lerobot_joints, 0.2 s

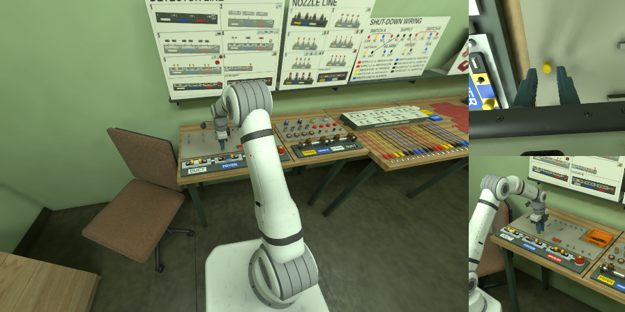R joints -10 41 85 0 53 97, 666 105 28, 1 0 -100, 100 5 1, 25. Torso joints 410. Camera 3 138 627, 69 -11 -72, -15 -99 0
{"j1.pos": -9.9, "j2.pos": 41.3, "j3.pos": 84.9, "j4.pos": -0.1, "j5.pos": 53.5, "j6.pos": 96.9, "grip.pos": 23, "t1.pos": 410.4}

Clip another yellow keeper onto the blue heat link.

{"j1.pos": -9.9, "j2.pos": 42.0, "j3.pos": 85.5, "j4.pos": 0.0, "j5.pos": 52.1, "j6.pos": 96.9, "grip.pos": 23, "t1.pos": 410.4}
